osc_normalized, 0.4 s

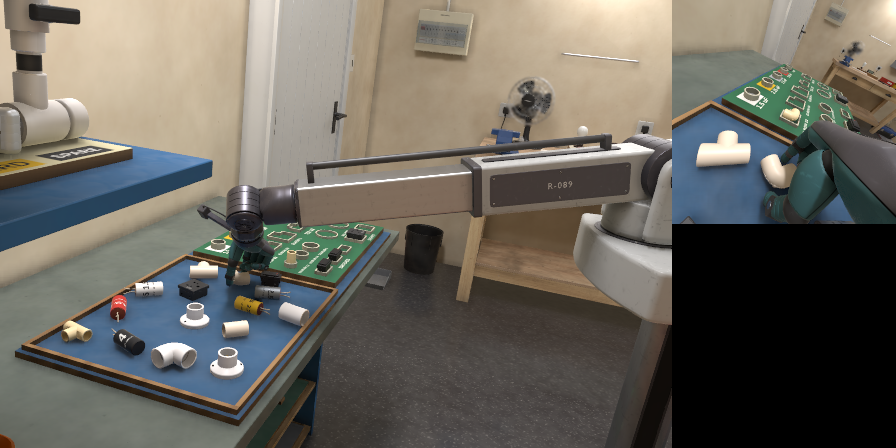R 840 -61 834, 24 -7 -97, -31 -95 0, 24, tips 15 17 122, 16 76 123, 7 36 86, -9 31 78, -18 32 70. Base. Camera 622 1097 1337, 1 -95 -30, -99 -5 11

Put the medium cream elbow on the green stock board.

[0.000, 0.000, 0.000, 0.000, 0.000, 0.000, 0.57, 0.000, 0.033, 0.000, -0.002, -0.034, 0.000, 0.000, 0.000, 0.000, 0.000, 0.000, 0.000, 0.000, 0.000, 0.000, 0.000, 0.000, 0.000]
